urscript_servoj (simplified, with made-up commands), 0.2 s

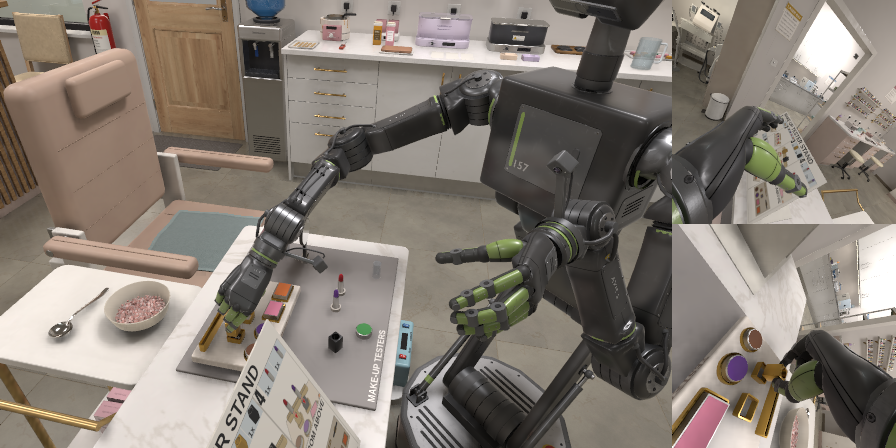R joints 61 33 -71 68 44 -39 -9, 676 -214 79, 37 -31 -88, 71 70 5, 8, tips 16 30 124, 16 63 125, 7 44 64, -10 43 57, -22 41 52. L joints 24 14 -17 140 -10 -81 95, 506 151 379, 79 -54 -29, -60 -78 -17, 96, tips 15 12 123, 21 -106 124, 4 -106 125, -13 -107 122, -28 -104 102. Torso joints 451. Base. Camera 860 415 738, -47 -69 -56, -84 55 2
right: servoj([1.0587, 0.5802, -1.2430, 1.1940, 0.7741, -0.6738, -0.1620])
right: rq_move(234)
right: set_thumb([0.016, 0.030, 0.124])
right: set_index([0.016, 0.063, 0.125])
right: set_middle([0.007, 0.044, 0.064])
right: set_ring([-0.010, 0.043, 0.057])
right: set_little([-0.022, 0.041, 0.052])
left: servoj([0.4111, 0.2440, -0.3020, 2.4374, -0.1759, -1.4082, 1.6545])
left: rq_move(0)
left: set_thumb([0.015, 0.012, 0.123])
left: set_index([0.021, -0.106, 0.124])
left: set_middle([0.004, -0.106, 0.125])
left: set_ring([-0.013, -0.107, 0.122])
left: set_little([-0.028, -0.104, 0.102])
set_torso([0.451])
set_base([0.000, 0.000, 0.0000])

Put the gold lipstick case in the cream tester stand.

right: servoj([1.0377, 0.5904, -1.2362, 1.2255, 0.7069, -0.6639, -0.1176])
right: rq_move(255)
right: set_thumb([0.016, 0.037, 0.122])
right: set_index([0.016, 0.057, 0.124])
right: set_middle([0.007, 0.044, 0.063])
right: set_ring([-0.010, 0.042, 0.057])
right: set_little([-0.021, 0.042, 0.051])
set_base([0.000, 0.000, -0.0002])
